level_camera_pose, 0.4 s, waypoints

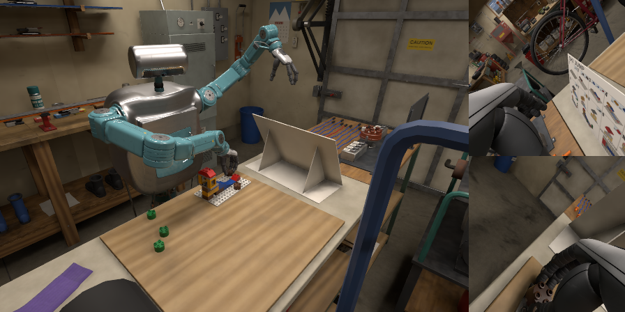R -20 618 1077, 2 100 -1, 64 -1 77, 25, tips 14 25 125, 24 64 125, 6 65 125. L 221 250 1277, 0 100 0, -73 0 68, 96, tips 15 12 123, 21 -106 124, 4 -106 125. Base. Camera 657, 0 45 89, 100 -1 0
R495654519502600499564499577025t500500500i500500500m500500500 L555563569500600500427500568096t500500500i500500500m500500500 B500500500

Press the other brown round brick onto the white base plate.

R495655519502600499564500576031t500496500i500503500m500503500
